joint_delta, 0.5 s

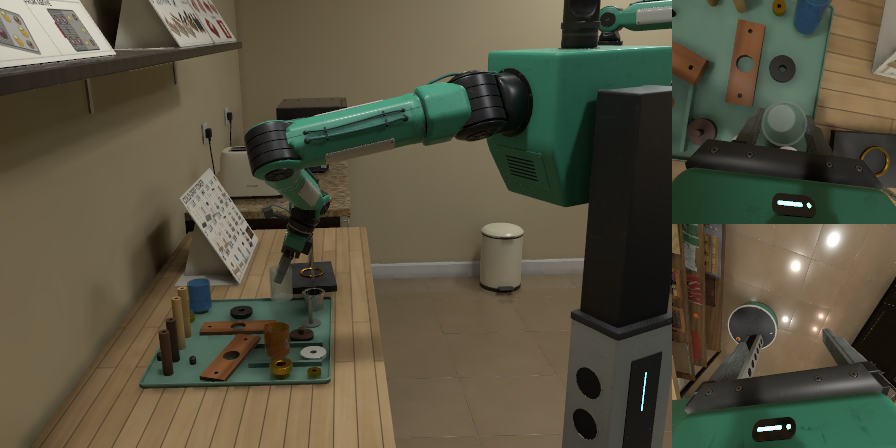R joints 17 115 -4 125 117 -87 30, 374 -444 1348, 0 0 -100, 0 -100 0, 110. L joints 63 72 -97 106 45 -70 114, 499 514 962, 19 38 -91, 90 -44 0, 57. Torso joints 841. Camera -974 1066 1555, 86 -42 -29, -44 -90 -3

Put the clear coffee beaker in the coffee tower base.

R499500500500499501500500 L552420521544543367570493
